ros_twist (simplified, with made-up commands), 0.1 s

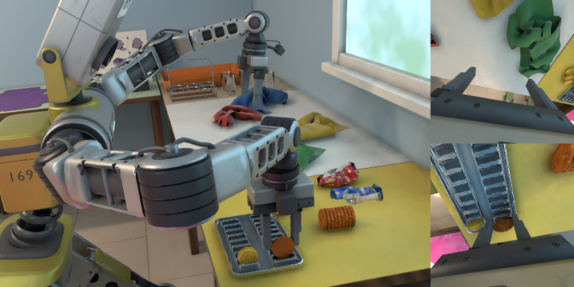R 404 -248 46, 0 0 -100, 100 1 0, 42. L 490 309 181, -14 0 -99, 4 -100 0, 110. Base. Camera 194 -941 514, 13 93 -35, 98 -17 -7

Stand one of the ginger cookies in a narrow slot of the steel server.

right_twist: {linear: {x: 0.004, y: -0.003, z: -0.024}, angular: {x: 0.00, y: 0.00, z: 0.00}}
right_gripper: {position: 0.039}
left_twist: {linear: {x: 0.000, y: 0.000, z: 0.000}, angular: {x: 0.00, y: 0.00, z: 0.00}}
left_gripper: {position: 0.110}
cmd_vel: {linear: {x: 0.000, y: 0.000}, angular: {z: 0.00}}
